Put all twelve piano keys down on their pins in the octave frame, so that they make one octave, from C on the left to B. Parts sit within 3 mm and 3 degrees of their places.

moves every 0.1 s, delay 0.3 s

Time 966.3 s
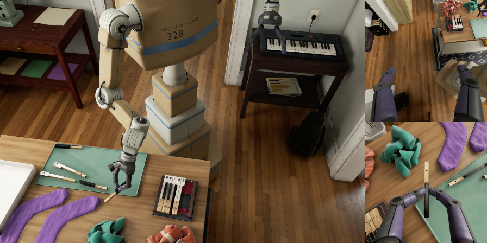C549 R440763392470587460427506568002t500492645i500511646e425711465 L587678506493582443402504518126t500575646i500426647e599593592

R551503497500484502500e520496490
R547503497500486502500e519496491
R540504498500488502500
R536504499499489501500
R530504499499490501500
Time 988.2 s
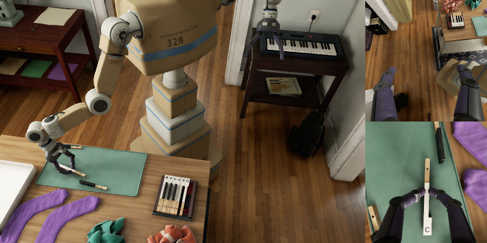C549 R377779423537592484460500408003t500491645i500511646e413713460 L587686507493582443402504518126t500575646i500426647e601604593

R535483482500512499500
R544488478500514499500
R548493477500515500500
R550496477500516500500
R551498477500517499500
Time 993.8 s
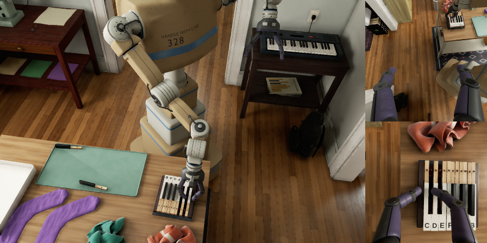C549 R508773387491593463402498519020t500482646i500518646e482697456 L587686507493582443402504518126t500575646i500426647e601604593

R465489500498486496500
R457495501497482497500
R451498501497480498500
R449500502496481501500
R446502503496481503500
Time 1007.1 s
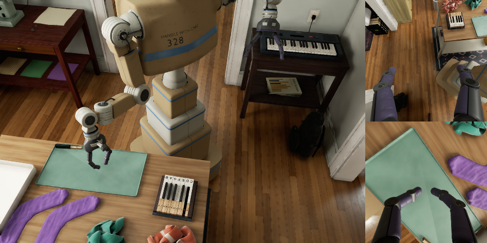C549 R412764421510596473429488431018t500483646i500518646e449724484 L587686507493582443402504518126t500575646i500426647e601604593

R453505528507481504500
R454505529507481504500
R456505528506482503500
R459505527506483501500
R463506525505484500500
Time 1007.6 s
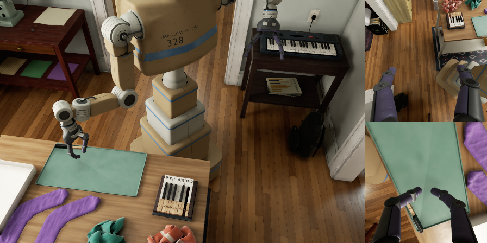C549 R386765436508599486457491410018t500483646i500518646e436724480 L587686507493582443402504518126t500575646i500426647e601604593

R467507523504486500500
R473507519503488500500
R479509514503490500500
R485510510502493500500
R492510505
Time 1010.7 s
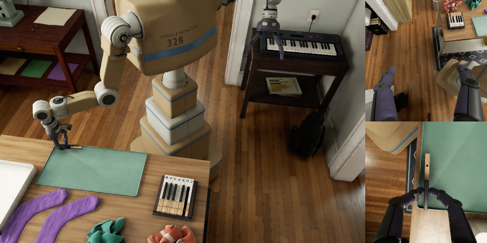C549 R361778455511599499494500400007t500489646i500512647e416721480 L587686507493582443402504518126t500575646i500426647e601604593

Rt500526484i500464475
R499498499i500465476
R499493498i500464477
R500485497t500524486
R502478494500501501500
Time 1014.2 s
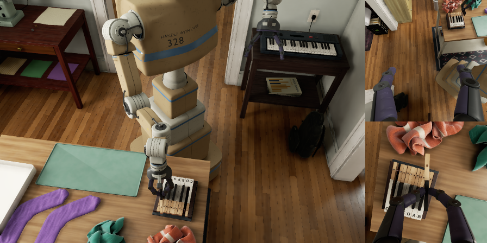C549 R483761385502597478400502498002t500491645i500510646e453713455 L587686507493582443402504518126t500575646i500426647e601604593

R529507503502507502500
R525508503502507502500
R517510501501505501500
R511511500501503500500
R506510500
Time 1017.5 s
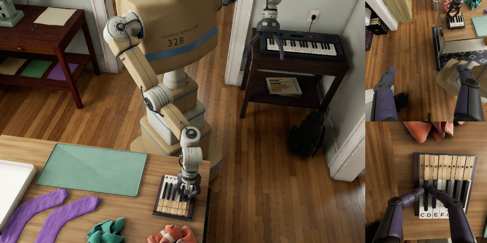C549 R506771388494599487402497519009t500488645i500513646e475696448 L587686507493582443402504518126t500575646i500426647e601604593

R500478498
R500470498t500499500
R500466498
R501467499
R501471499
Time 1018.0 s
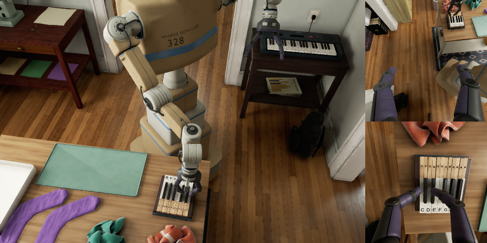C549 R505765388494599487402497519018t500483646i500517646e475697448 L587686507493582443402504518126t500575646i500426647e601604593

R500477498
R500482497
R500489498
R500493498
hold
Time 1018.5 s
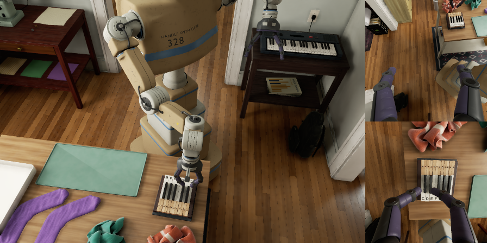C549 R506748388494599487402497519019t500482646i500517646e472696445 L587686507493582443402504518126t500575646i500426647e601604593

hold
hold
hold
hold
hold
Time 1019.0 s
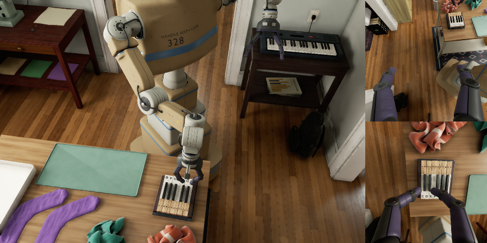C549 R505744389494599487402497519019t500482646i500517646e471694443 L587686507493582443402504518126t500575646i500426647e601604593

hold
hold
hold
hold
hold
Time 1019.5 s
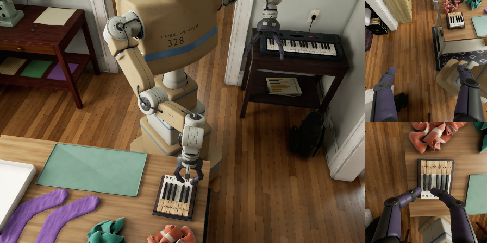C549 R505744389494599487402497519019t500482646i500517646e471694443 L587686507493582443402504518126t500575646i500426647e601604593

hold
hold
hold
hold
hold
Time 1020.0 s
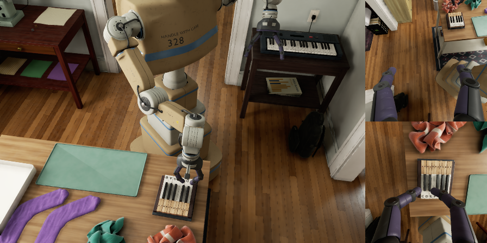C549 R505744389494599487402497519019t500482646i500517646e471694443 L587686507493582443402504518126t500575646i500426647e601604593

done
